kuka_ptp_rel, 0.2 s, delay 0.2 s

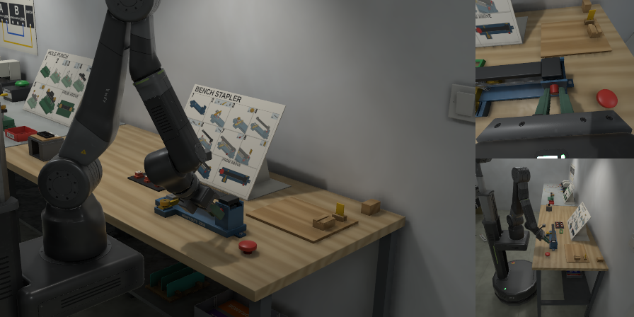R joints 48 28 126 103 32 36, 371 -149 64, 71 0 -71, 0 -100 1, 17. Torso joints 413. Base. Camera -596 -1212 668, 67 68 -30, 72 -70 2

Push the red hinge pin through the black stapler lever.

GRIP(27.6)
